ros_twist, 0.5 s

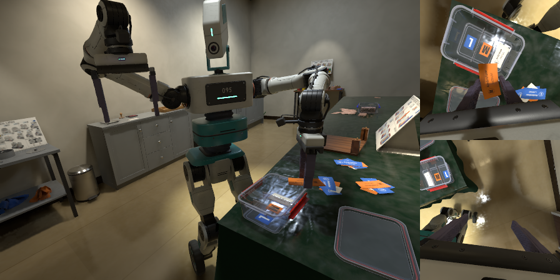R 347 -413 378, 0 0 -100, 0 -100 0, 128. L 540 78 122, -1 0 -100, -83 56 0, 54. Base. Camera 970 -407 464, -89 33 -30, 37 93 -8

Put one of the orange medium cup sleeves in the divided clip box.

right_twist: {linear: {x: 0.000, y: 0.000, z: 0.000}, angular: {x: 0.00, y: 0.00, z: 0.00}}
right_gripper: {position: 0.128}
left_twist: {linear: {x: -0.098, y: -0.147, z: -0.034}, angular: {x: 0.02, y: 0.00, z: -1.05}}
left_gripper: {position: 0.044}
cmd_vel: {linear: {x: 0.000, y: 0.000}, angular: {z: 0.000}}
